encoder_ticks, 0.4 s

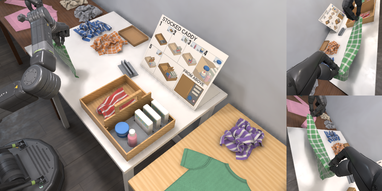R joints 134 33 -94 98 102 -68 32, 503 -40 1071, -1 0 -100, 79 61 0, 0, tips 16 37 125, 24 48 125, 6 48 126, -10 43 56, -22 42 51. L joints 127 58 -87 94 109 -77 -2, 517 247 1069, 0 0 -100, -74 67 0, 0, tips 14 -39 125, 24 -47 125, 6 -51 126, -10 -43 56, -22 -42 51. Torso joints 178. Base. Camera 200 -1038 1805, 41 51 -76, 78 -63 1
3567,2421,976,3167,3207,1280,2407,0,16,37,125,24,48,125,6,48,126,-10,43,56,-22,42,51,3489,2708,1059,3121,3284,1168,2027,0,14,-39,125,24,-47,125,6,-51,126,-10,-43,56,-22,-42,51,178,0,0,2048

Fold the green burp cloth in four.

3610,2395,1009,3107,3258,1221,2383,0,20,76,103,17,30,116,3,29,113,-10,43,56,-21,41,51,3559,2700,1077,3111,3294,1098,2089,1,20,-79,104,18,-30,116,4,-31,114,-10,-43,56,-21,-42,51,178,0,0,2048
